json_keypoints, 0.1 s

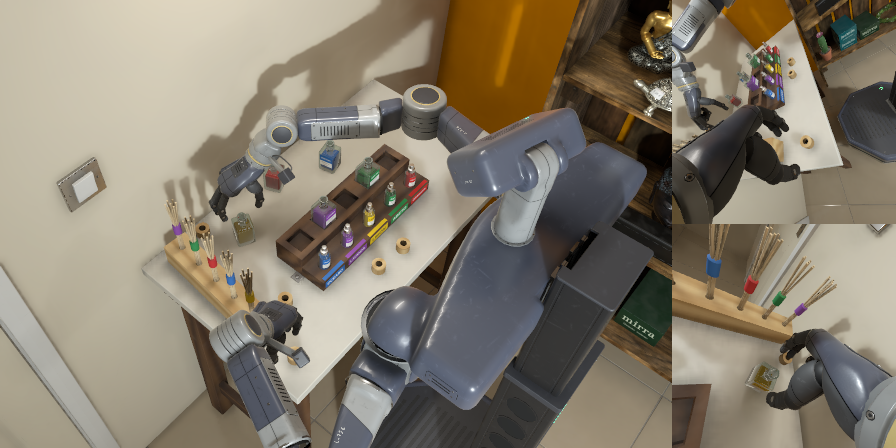R 616 61 114, 0 0 -100, 46 89 0, 67, tips 15 6 125, 24 88 126, 6 87 125, -10 40 66, -21 39 60. L 303 260 147, 0 1 -100, -26 97 1, 55, tips 15 -12 125, 24 -82 126, 6 -82 125, -10 -40 66, -22 -39 59. Base. Camera -169 692 1382, 38 -47 -80, -77 -64 1
{"right": {"points": [616.1, 61.9, 234.5, 596.3, 23.0, 114.6, 636.4, 99.9, 114.4], "thumb": [14.6, 5.8, 124.5], "index": [23.7, 87.9, 125.7], "middle": [6.3, 87.3, 125.4], "ring": [-9.9, 39.9, 66.4], "little": [-21.1, 39.2, 59.5]}, "left": {"points": [303.4, 258.7, 267.0, 293.7, 296.0, 147.2, 313.3, 223.1, 146.7], "thumb": [14.9, -11.6, 124.6], "index": [23.8, -82.2, 125.8], "middle": [6.3, -81.9, 125.3], "ring": [-9.6, -40.5, 66.1], "little": [-21.7, -39.4, 59.2]}, "base": [0.0, 0.0, 0.000]}

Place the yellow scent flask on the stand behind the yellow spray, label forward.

{"right": {"points": [617.2, 63.0, 225.7, 599.2, 27.2, 105.8, 635.9, 97.8, 105.6], "thumb": [14.6, 9.8, 124.5], "index": [23.7, 84.9, 125.7], "middle": [6.3, 82.3, 125.4], "ring": [-9.9, 39.8, 66.4], "little": [-20.8, 39.3, 59.6]}, "left": {"points": [303.8, 259.1, 266.7, 294.0, 296.5, 147.0, 313.7, 223.2, 146.5], "thumb": [14.9, -11.2, 124.6], "index": [23.7, -82.0, 125.8], "middle": [6.2, -81.2, 125.3], "ring": [-9.7, -40.5, 65.6], "little": [-21.6, -39.4, 59.3]}, "base": [-0.2, 0.1, 0.000]}
